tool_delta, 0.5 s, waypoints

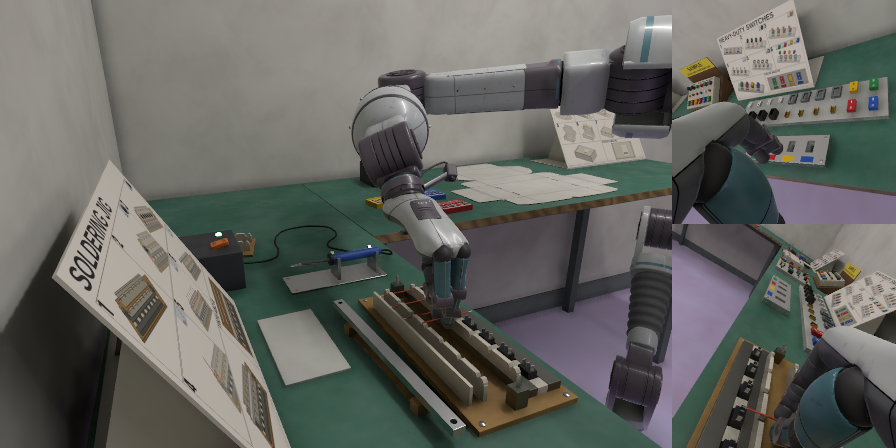R 140 321 553, 6 99 -16, 21 -17 -96, 0, tips 22 48 153, 25 67 155, 8 54 88. L 443 140 330, 0 100 0, 52 0 85, 119, tips 22 14 152, 30 -130 154, 6 -130 154. Camera 1174, -1 32 95, 100 3 0

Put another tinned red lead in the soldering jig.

R498498512500500500500t500501500i500499500m500500500 L500500500
